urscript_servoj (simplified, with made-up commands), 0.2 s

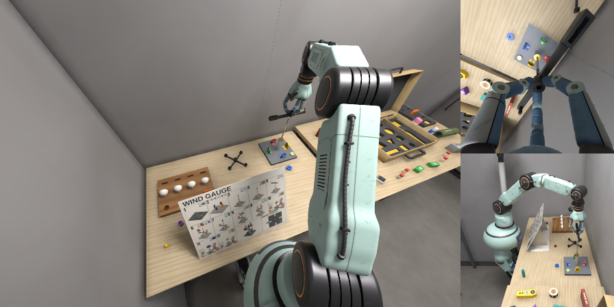R joints 27 42 55 4 78 -30, 569 -278 311, 1 2 -100, 100 5 1, 16, tips 0 -14 146, 15 9 146, -14 8 146. Torso joints 305. Base. Camera 43 189 771, 60 -17 -78, -27 -96 0
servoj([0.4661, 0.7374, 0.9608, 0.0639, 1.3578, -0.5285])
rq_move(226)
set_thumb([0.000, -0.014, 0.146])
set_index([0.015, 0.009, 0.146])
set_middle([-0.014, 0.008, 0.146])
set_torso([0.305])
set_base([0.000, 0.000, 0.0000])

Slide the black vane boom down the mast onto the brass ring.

servoj([0.4716, 0.7376, 0.9785, 0.0817, 1.3375, -0.5461])
rq_move(253)
set_thumb([0.000, -0.004, 0.141])
set_index([0.000, 0.002, 0.138])
set_middle([0.000, 0.003, 0.139])
set_base([0.000, 0.000, 0.0001])
